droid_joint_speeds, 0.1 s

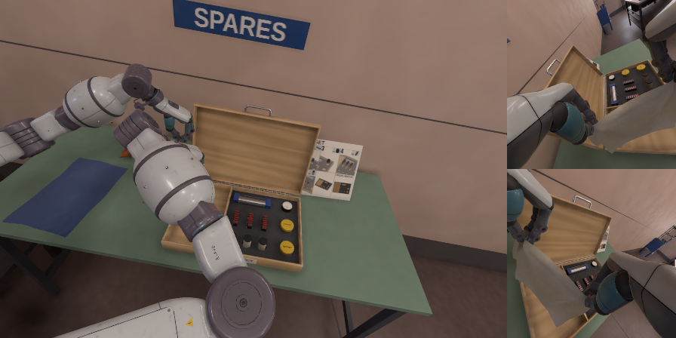R joints 114 43 -74 117 57 -109 93, 701 -145 347, 1 0 -100, 87 -49 0, 0, tips 22 48 154, 30 63 155, 7 59 153. L joints 99 25 -49 88 65 -86 10, 835 21 348, -2 1 -100, -76 65 2, 0, tips 16 -59 149, 31 -66 154, 4 -70 155. Torso joints 456. Base. Camera 295 -563 928, 67 31 -67, 52 -84 13

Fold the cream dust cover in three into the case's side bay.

[0.22, 0.08, -0.30, -0.05, 0.13, 0.05, 0.38, 1.00, 0.000, 0.000, 0.000, 0.000, 0.000, 0.000, 0.000, 0.000, 0.000, 0.08, -0.26, -0.03, -0.39, 0.11, 0.15, -0.47, 1.00, 0.000, 0.000, 0.000, 0.000, 0.000, 0.000, 0.000, 0.000, 0.000, 0.002, 0.000, 0.000, 0.00]
